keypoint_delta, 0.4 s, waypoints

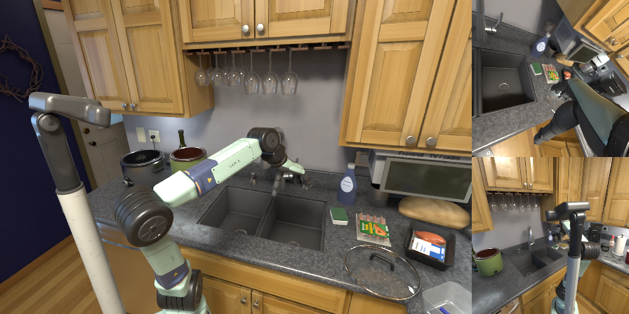R 166 446 734, 0 100 -1, 90 0 44, 96, tips 15 -12 123, 21 106 124, 4 106 125, -13 107 122, -28 104 102. Camera 1659, -2 40 92, 100 4 0

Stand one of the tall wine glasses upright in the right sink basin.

R469457583586481405549478460
